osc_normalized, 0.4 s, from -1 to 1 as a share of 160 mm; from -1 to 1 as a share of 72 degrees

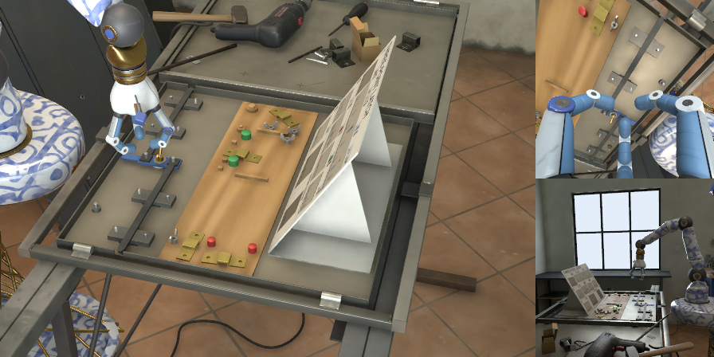R 441 -92 1052, 6 1 -100, -100 0 -6, 32, tips 0 -24 133, 20 12 133, -21 12 133. Base. Camera 1014 -1362 2024, -20 77 -61, 97 26 1

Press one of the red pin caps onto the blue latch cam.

[0.339, -0.165, -0.362, -0.002, 0.018, 0.047, 0.55, 0.000, 0.000, 0.000, 0.000, 0.000, 0.000, 0.000, 0.000, 0.000, 0.000, 0.000, 0.000]
